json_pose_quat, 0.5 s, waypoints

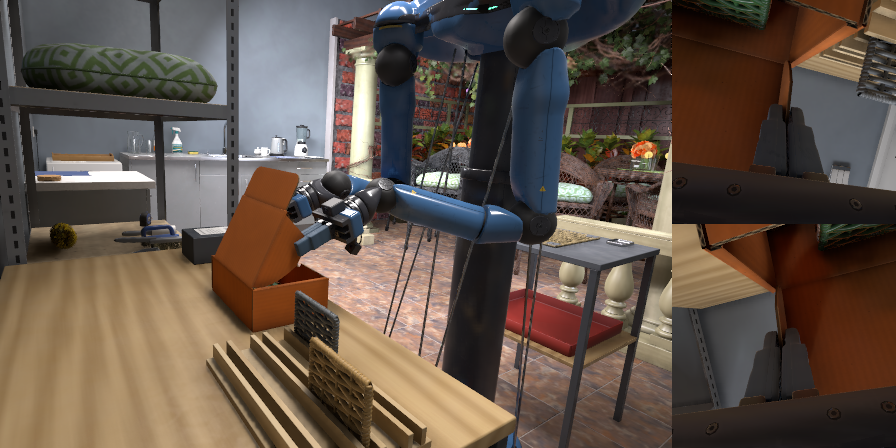R 523 -112 146, 92 -1 -39, 3 100 4, 6. L 510 93 147, 91 14 -38, -17 98 -5, 6. Base. Camera 837 770 346, -50 -84 -20, -86 50 5
{"right": {"position": [0.523, -0.112, 0.146], "rotation": [0.554, 0.024, 0.832, 0.009], "gripper": 0.006}, "left": {"position": [0.510, 0.093, 0.147], "rotation": [0.555, -0.082, 0.827, 0.028], "gripper": 0.006}, "base": [0.000, 0.000, 0.000]}

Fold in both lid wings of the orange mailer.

{"right": {"position": [0.508, -0.114, 0.115], "rotation": [0.668, 0.022, 0.744, 0.021], "gripper": 0.003}, "left": {"position": [0.495, 0.091, 0.114], "rotation": [0.668, -0.073, 0.741, 0.023], "gripper": 0.003}}
